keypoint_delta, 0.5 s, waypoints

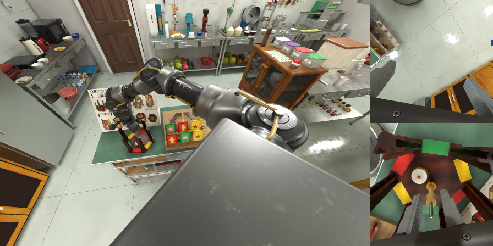R -309 641 434, 0 100 0, -78 0 62, 30. L -595 244 -105, 0 100 0, -65 0 -76, 110. Base. Head -49 51. Camera 743, 0 78 63, 100 0 0

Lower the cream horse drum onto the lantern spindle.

R518433518508499495493499508 L501501500 B500500500
